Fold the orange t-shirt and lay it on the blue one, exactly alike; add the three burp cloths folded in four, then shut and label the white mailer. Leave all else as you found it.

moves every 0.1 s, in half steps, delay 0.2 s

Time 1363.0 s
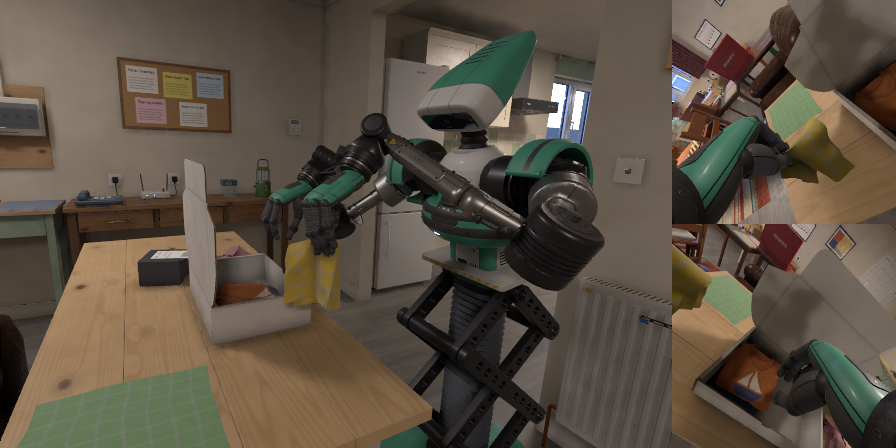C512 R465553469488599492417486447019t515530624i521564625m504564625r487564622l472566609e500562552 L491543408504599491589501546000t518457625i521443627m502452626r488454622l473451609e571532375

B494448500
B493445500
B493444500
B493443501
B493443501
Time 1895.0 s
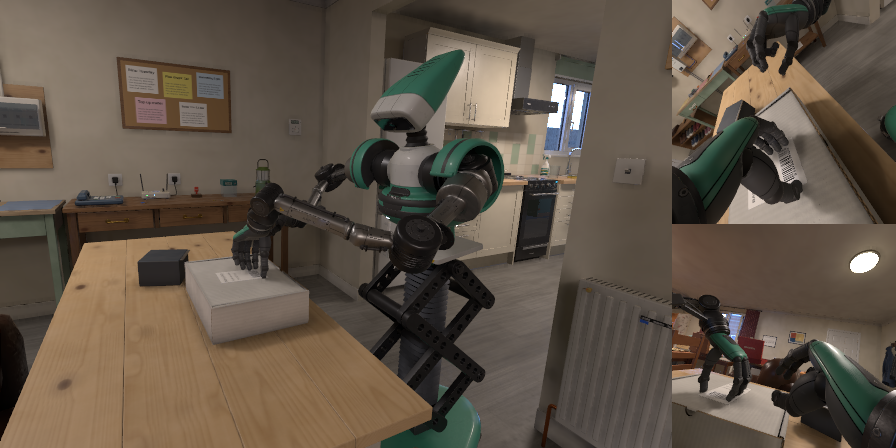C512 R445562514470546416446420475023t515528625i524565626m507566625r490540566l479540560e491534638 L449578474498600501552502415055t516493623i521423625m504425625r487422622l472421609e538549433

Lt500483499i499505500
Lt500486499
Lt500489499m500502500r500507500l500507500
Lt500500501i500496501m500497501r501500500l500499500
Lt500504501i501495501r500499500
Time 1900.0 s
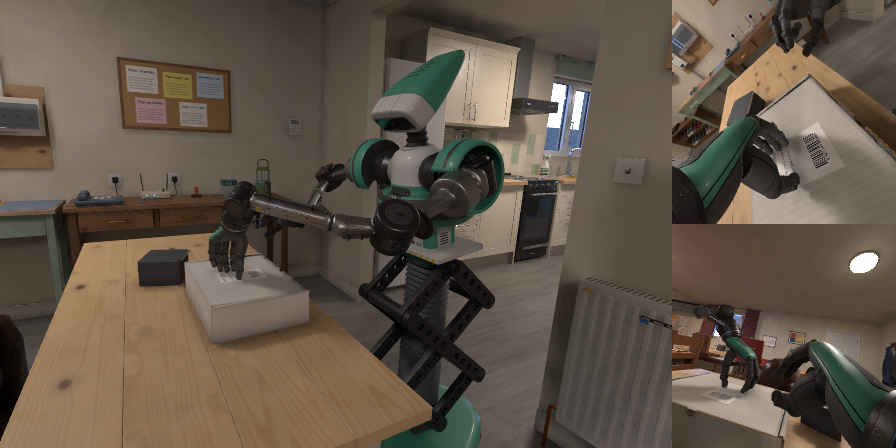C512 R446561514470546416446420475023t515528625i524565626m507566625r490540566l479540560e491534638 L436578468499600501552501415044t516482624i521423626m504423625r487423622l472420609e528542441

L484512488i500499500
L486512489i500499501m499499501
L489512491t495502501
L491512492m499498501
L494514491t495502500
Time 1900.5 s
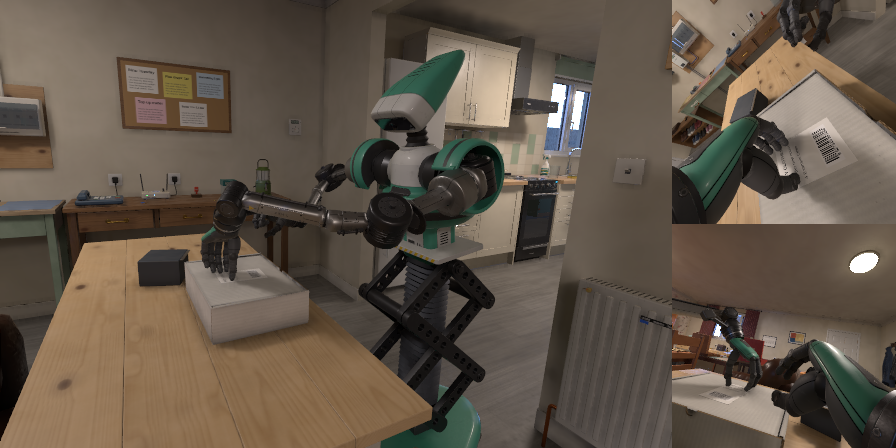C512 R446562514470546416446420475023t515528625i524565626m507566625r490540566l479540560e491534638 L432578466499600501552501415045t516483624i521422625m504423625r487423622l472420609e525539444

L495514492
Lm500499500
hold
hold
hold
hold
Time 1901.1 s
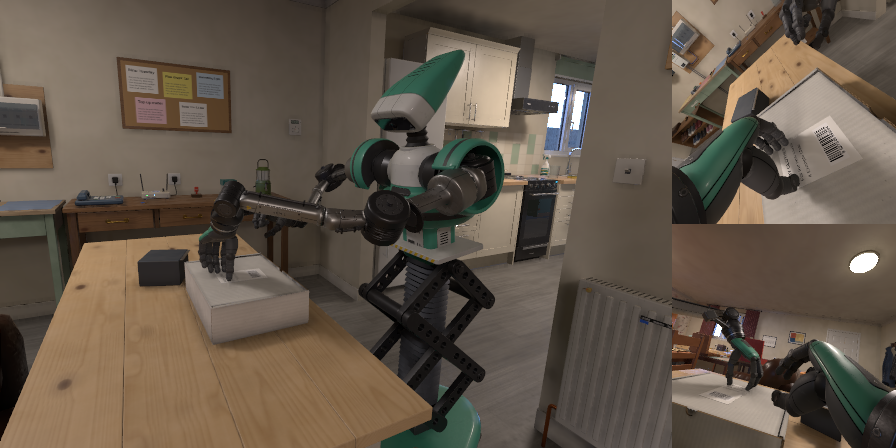C512 R446562514470546416446420475023t515528625i524565626m507566625r490540566l479540560e491534638 L431577465499600500552501415046t514484624i521422626m504422625r487423622l472420609e523538445

Re511516502 Lm500499500
Re519528504
R499502497e521532504
Re525536501 Lt497501500
Re532544501 Li501501500m501500501
Re538552499
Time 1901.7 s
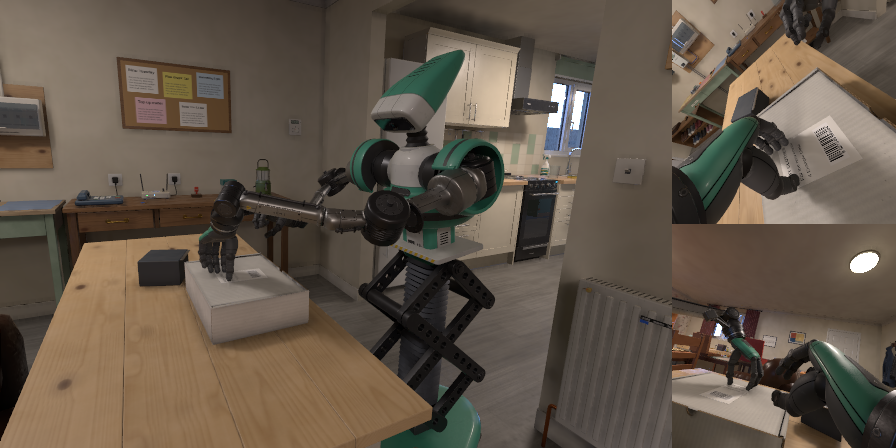C512 R446562514470546416446420475023t515528625i524565626m507566625r490540566l479540560e494538639 L431577465499600500552501415046t515484624i521422626m504422625r487423622l472420609e523538445

Re543556495
R499500497e546558490
Re546556486 Li499500500
R499500497e543552484
Rt500498500i500502500m500502500e533540485 L500510496t497503500i499497500m500497500r500497500l500497500
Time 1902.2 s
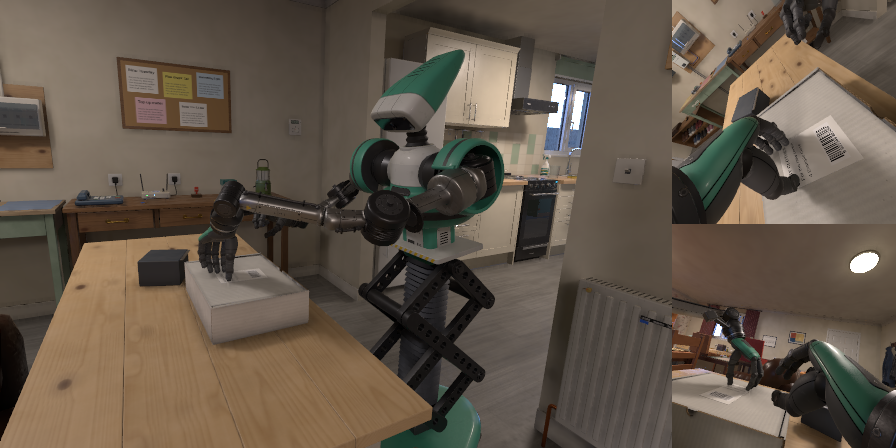C512 R446562514470546417446420475023t515528625i524565626m507566625r490540566l479540560e505552638 L431577465498600501552501415046t515484624i522423626m505422625r487423622l472420609e523538445

R497496501t500492500i500508500m500508500 L500496496t497510500i500491500m500491500r500491500l500492500
R497490505t500487500i500513500m500513500 L502480497t497518500i500486500m500484500r500486500l501490499
R498486511t500483500i500517500m500517500 L504462498t500521499i500483500m499480499r500483500l501488497
R499484513t500482500i500518500m500518500 L509454496t503517499i500483499m500482499r500483500l500488495
R500484516t500481500i500518500m500518500 L519454488t503513498i500488499m500486499r500485500l500488495
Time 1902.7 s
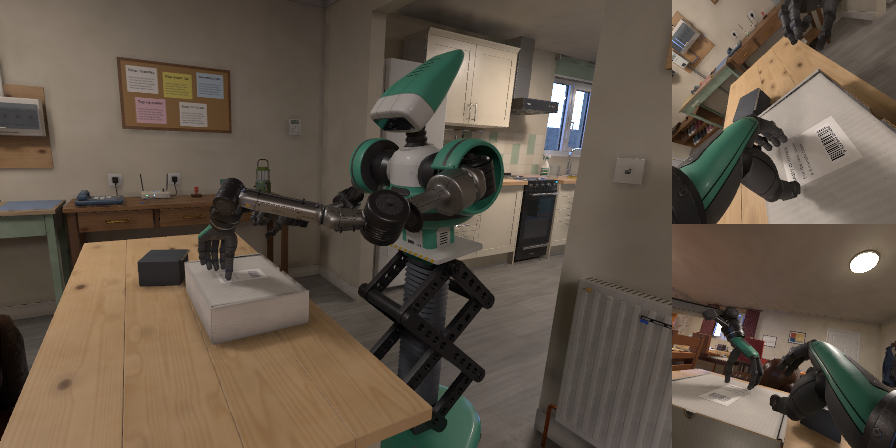C512 R445560515470546417445420475041t515519625i524575626m507575625r490540566l479540560e511559636 L431575465499600501552501415069t512496625i521412626m504411626r487412622l473411609e524537444

R498484515t501481499i500518499m500518500 L524454480m500492500r500490500
R497486517t501483498i499513499m500517500 L530456474i500495499l500496498
R497486517 L534460471l499497498
R497488517498500499500t500494499i500505499 L538466469500494500500
R496490514i500504499 L540470466500488500500
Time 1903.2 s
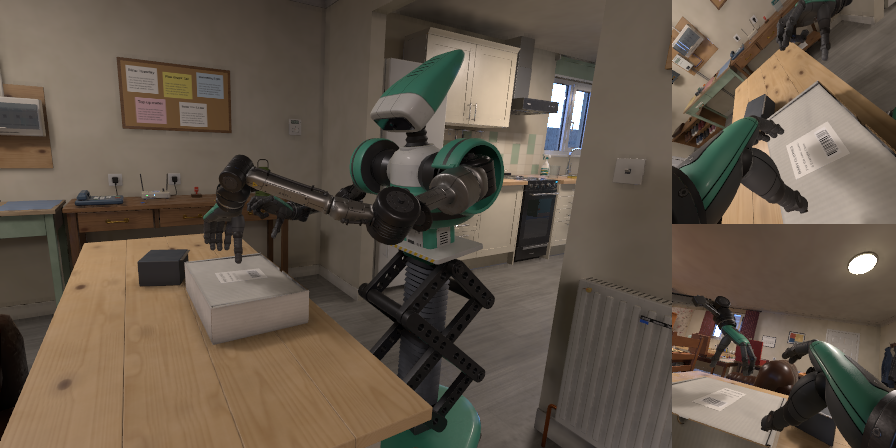C512 R444556520470546417445420475096t515491624i524601625m507603625r490540566l479540560e513556639 L437562460498600501552501415096t515512623i521396624m504394625r487393622l473399604e527535439

R496490514 L543474463501484498500
R496490514 L547474461501482498500
R496492514 L551476458501482498500e554504458
R497494512 L552480457501482498500
R497494512 L552482457501482498500
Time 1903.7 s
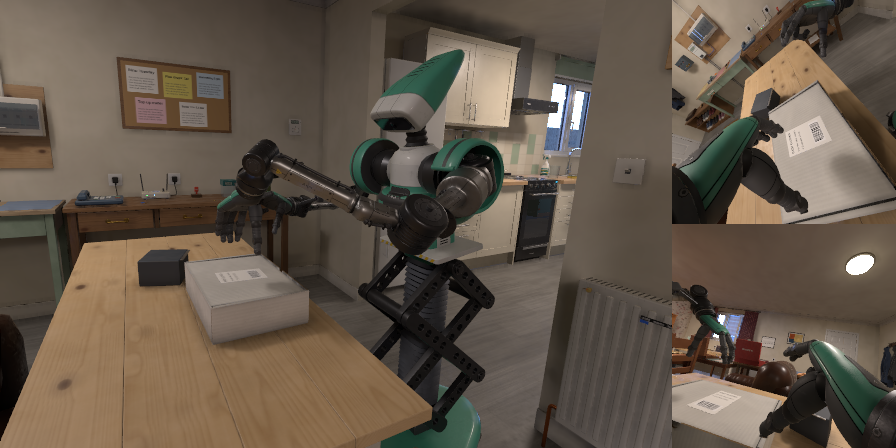C512 R443554524470546417445420476096t515488623i524606624m507606625r490540566l479540560e517556640 L448554449498600500563501422096t515512623i521394624m504393625r487393622l473399604e538537428

R494494513 L552482457500484500500
R496494514 L552484457500484500500
R496494514 L551486458501484498500
R497496512 L549490462501486498500
R497496512 L546492462501488498500
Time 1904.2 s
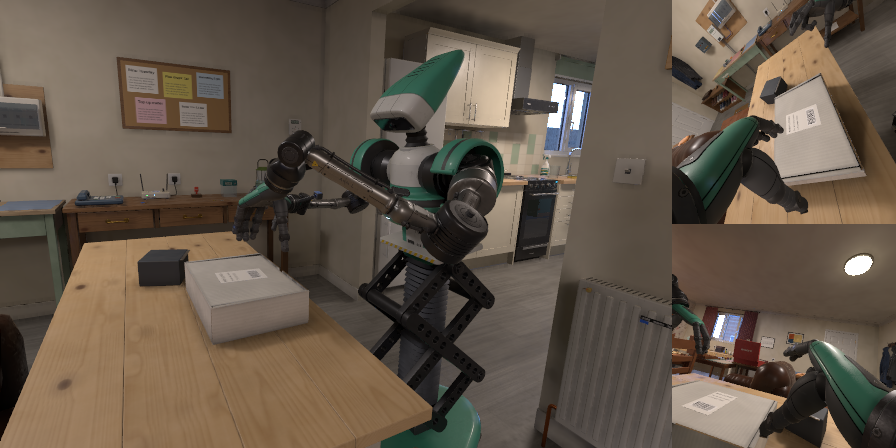C512 R442552528470546417445420476096t515488623i524606624m507606625r490540566l479540560e520556640 L463550437498600500575502434096t515512623i521394624m504393625r487393622l473399604e553538418

R497496512 L543492463501488498500
R497496512 L541492464500490500500
R495496511 L539494467500490500500
R495496511 L535494470501492498500
R498498511 L531496472501492498500
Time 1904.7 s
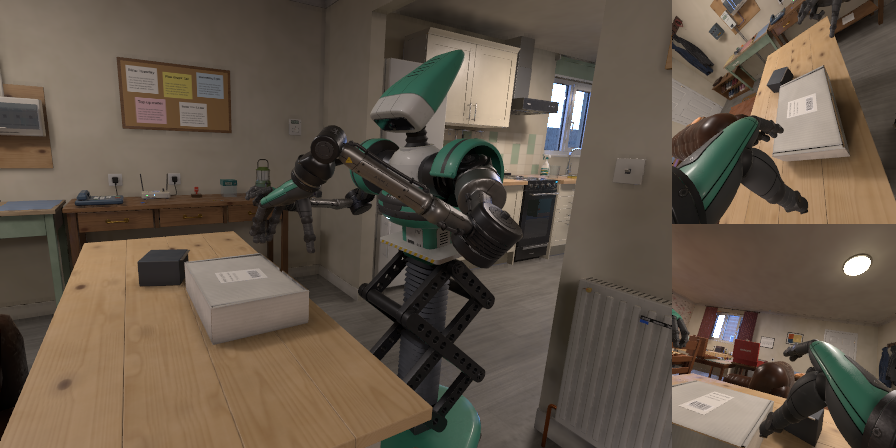C512 R441551531470546417445420476096t515488623i524606624m507606625r490540566l479540560e523558640 L475547427498600501582502442096t515512623i521394624m504393625r487393622l472398604e566538413

R499498509 L528498477500494500500
R500498504 L517498487500496500500
R499500502
hold
hold
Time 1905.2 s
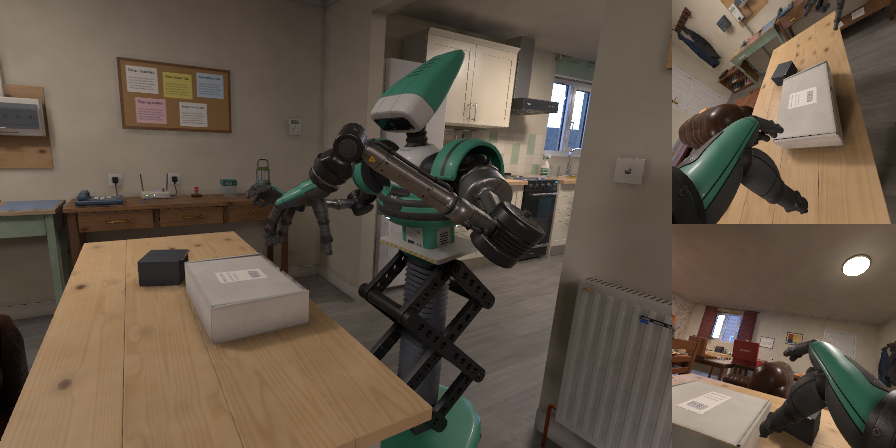C512 R441550533470546417445420476096t515488623i524606624m507606625r490540566l479540560e525559639 L481546421498600501585502447096t515512623i521394624m504393625r487393622l472398604e574537412

L500500500
hold
hold
hold
hold
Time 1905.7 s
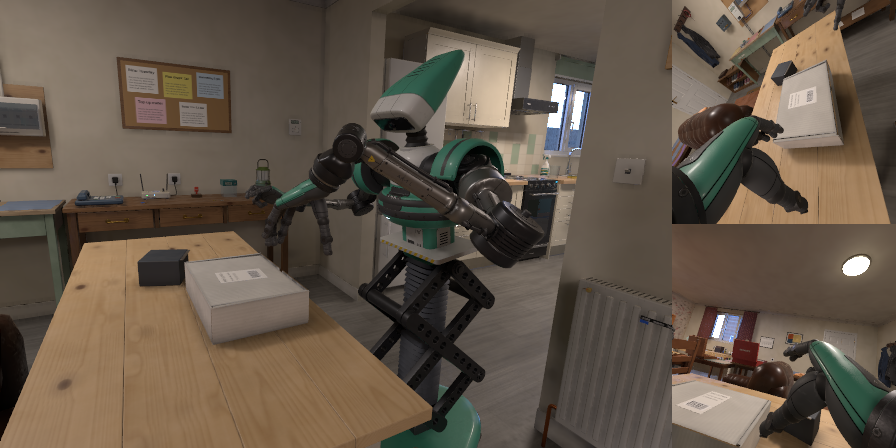C512 R441551533470546417445420476096t515488623i524606624m507606625r490540566l479540560e525559639 L481547421499600501585502447096t515512623i521394624m504393625r487393622l472398604e574537412

hold
hold
hold
hold
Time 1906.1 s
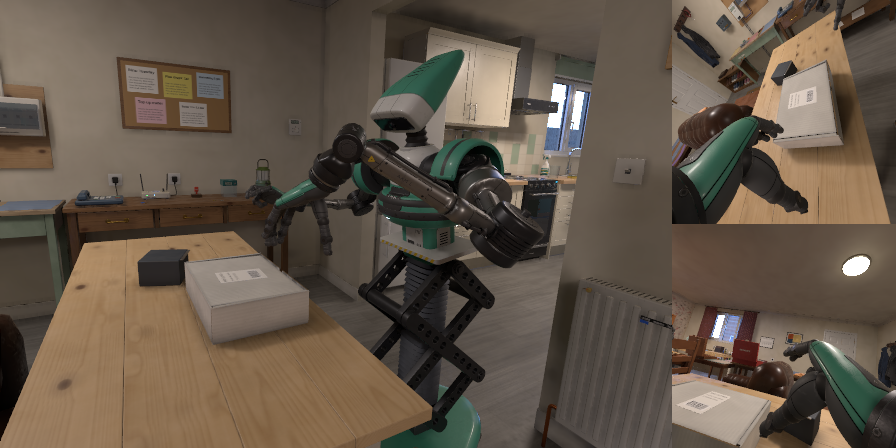C512 R441551533470546417445420476096t515488623i524606624m507606625r490540566l479540560e525559639 L481547421499600501585502447096t515512623i521394624m504393625r487393622l472398603e574537412

hold
hold
hold
hold
hold
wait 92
done
